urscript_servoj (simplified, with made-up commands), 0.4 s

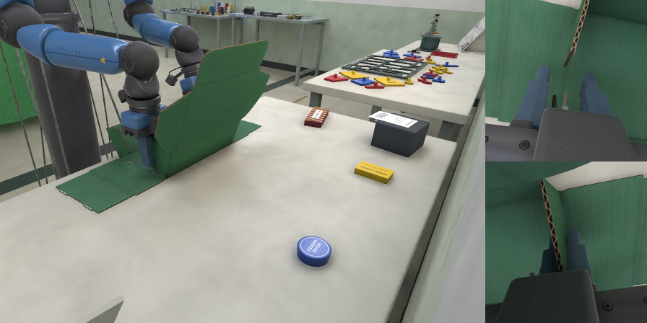R joints -14 6 83 0 -89 13, 458 -120 37, 0 0 -100, 2 -100 0, 7. L joints -18 -14 104 -7 -70 20, 415 135 56, 37 0 -93, 2 -100 0, 36. Torso joints 774. Base. Camera 1028 -570 408, -50 73 -47, 81 59 4
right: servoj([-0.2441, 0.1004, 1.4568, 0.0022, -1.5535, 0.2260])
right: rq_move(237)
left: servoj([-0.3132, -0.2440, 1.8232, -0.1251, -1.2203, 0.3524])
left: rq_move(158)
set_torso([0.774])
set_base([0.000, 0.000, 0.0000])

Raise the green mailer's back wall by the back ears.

right: servoj([-0.2995, -0.0805, 1.5705, -0.0892, -1.2107, 0.3003])
right: rq_move(255)
left: servoj([-0.3257, -0.2606, 1.7610, -0.1214, -1.1704, 0.3717])
set_base([0.000, 0.000, -0.0001])
